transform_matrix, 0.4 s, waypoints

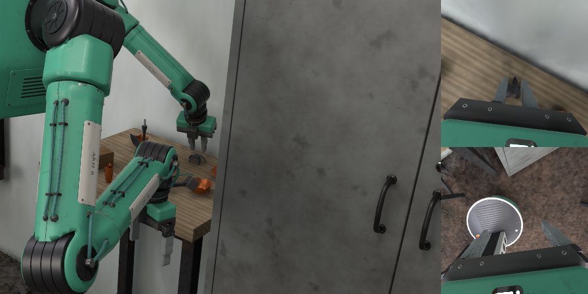R 248 -247 53, 0 0 -100, 0 -100 0, 110. L 712 179 45, 35 24 -90, 56 -83 1, 26. Camera -494 -1278 819, 62 69 -38, 77 -63 10
right matrix: 1.000 0.001 -0.003 0.248 0.001 -1.000 -0.002 -0.247 -0.003 0.002 -1.000 0.053; gripper: 0.110
left matrix: 0.747 0.562 0.355 0.712 0.510 -0.827 0.235 0.179 0.426 0.005 -0.905 0.045; gripper: 0.026

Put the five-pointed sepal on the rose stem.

right matrix: 1.000 -0.001 -0.003 0.248 -0.001 -1.000 -0.001 -0.247 -0.003 0.001 -1.000 0.053
left matrix: 0.752 0.554 0.357 0.726 0.503 -0.832 0.233 0.185 0.426 0.004 -0.905 0.016
